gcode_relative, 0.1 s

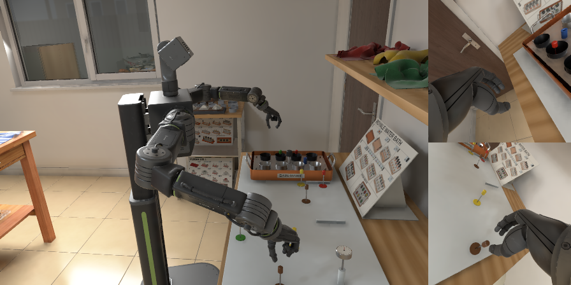R 299 -633 126, 0 0 -100, 92 40 0, 28, tips 12 19 105, 20 60 105, 5 60 105, -8 34 55, -18 33 50. L 583 316 164, 0 0 -100, -99 11 0, 28, tips 12 -19 105, 20 -59 105, 6 -59 106, -8 -34 55, -18 -33 50. Base. Camera 61 -1298 709, 11 93 -35, 99 -14 -6

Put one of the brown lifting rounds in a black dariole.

T1 G91 G1 X-1.0 Y-0.6 Z-10.1 A-0.4 B-0.1 C0.0 S28.1
T2 G91 G1 X0.0 Y0.0 Z0.0 A0.0 B0.0 C0.0 S27.4
